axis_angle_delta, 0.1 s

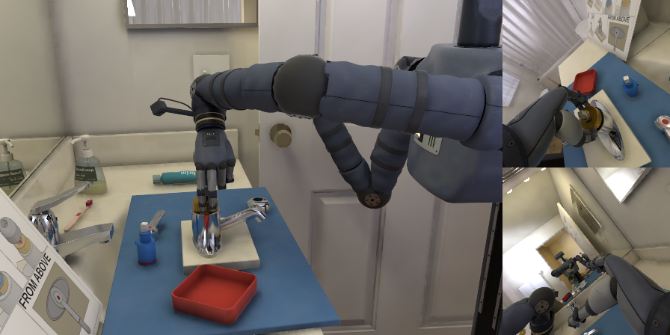R 494 -228 290, 62 78 -5, 75 -58 30, 96, tips 15 -12 123, 21 106 124, 4 106 125, -13 107 122, -28 104 102. L 559 25 115, 0 -1 -100, 11 -99 1, 42, tips 15 -20 124, 23 -77 125, 6 -77 125, -10 -43 55, -22 -42 51. Base. Camera 494 870 453, -2 -95 -31, -100 3 -1

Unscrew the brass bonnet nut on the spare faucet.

right position: 0.0 0.1 0.0
left position: 0.2 0.6 0.1; rotation: 0.27 0.04 -0.96 1.8; gripper: 2.9; thumb: 0.0 0.0 0.0; index: 0.0 0.0 0.0; ring: 0.0 0.1 0.0; little: 0.0 0.0 0.0
base: 0.0 0.0 0.0
